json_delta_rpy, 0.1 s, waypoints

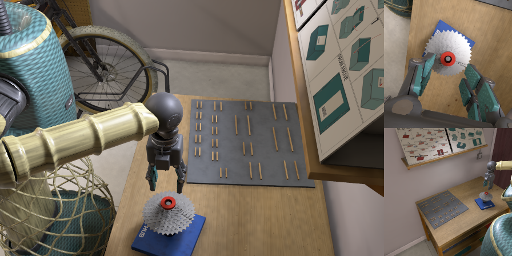R 610 -342 249, 1 0 -100, 100 4 1, 56. Camera 766 -997 1044, -10 73 -67, 99 15 1

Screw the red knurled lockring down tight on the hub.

{"arm": {"position": {"x": 0.3, "y": -0.2, "z": 20.8}, "rotation": {"roll": 0.0, "pitch": 0.2, "yaw": -0.2}}}
